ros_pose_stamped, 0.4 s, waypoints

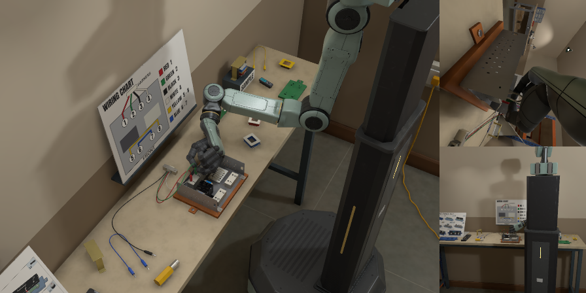R 344 377 82, 16 89 -43, -98 20 4, 0, tips 22 41 129, 25 67 132, 8 54 76, -13 52 68. Base. Camera -427 1306 1472, 40 -56 -73, -81 -59 0
pose: {position: {x: 0.3441, y: 0.3765, z: 0.0823}, orientation: {x: -0.527, y: 0.660, z: 0.352, w: 0.403}}
gripper: {position: 0.0000}
thumb: {thumb_x: 0.0217, thumb_y: 0.0410, thumb_z: 0.1289}
index: {index_x: 0.0247, index_y: 0.0667, index_z: 0.1319}
middle: {middle_x: 0.0084, middle_y: 0.0535, middle_z: 0.0762}
ring: {ring_x: -0.0133, ring_y: 0.0518, ring_z: 0.0676}
base: {forward: 0.0000, left: 0.0000, turn_left: 0.000}

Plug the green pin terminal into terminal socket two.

pose: {position: {x: 0.3454, y: 0.3781, z: 0.0909}, orientation: {x: -0.532, y: 0.652, z: 0.354, w: 0.409}}
gripper: {position: 0.0021}
thumb: {thumb_x: 0.0216, thumb_y: 0.0412, thumb_z: 0.1289}
index: {index_x: 0.0236, index_y: 0.0716, index_z: 0.1308}
middle: {middle_x: 0.0084, middle_y: 0.0525, middle_z: 0.0832}
ring: {ring_x: -0.0133, ring_y: 0.0498, ring_z: 0.0736}
base: {forward: 0.0007, left: 0.0000, turn_left: 0.000}
